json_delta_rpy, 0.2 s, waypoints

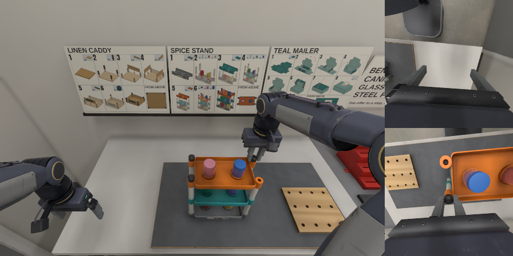R 469 -219 291, 0 1 -100, 0 100 1, 22. L 298 348 218, 0 0 -100, 0 100 0, 110. Base. Head 0 41. Camera 56 1 788, 75 0 -66, 0 -100 0

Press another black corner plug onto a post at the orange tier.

{"right": {"position": {"x": 0.3, "y": 0.0, "z": 0.3}, "rotation": {"roll": -0.4, "pitch": 0.1, "yaw": 0.0}, "grip": 0.33}, "left": {"position": {"x": 0.1, "y": -0.2, "z": -0.2}}, "head": {"pan": -0.2, "tilt": 0.1}}
